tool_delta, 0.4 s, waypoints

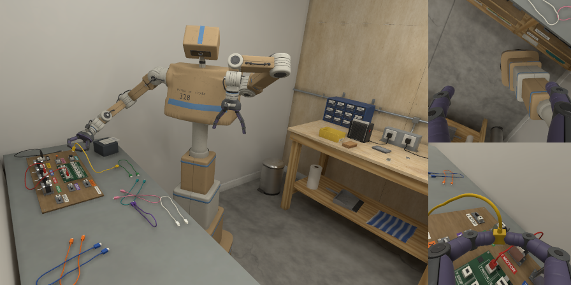R -708 638 1338, -20 28 -94, -94 -33 10, 10, tips 0 -14 129, 0 13 130. L 99 437 1241, 0 100 0, -95 0 32, 126, tips 0 75 146, 0 -74 147. Base. Camera 814, 2 38 92, 100 -6 0

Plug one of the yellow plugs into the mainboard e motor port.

R454530517462492532490t500514492i500475482 L500500500 B500500500
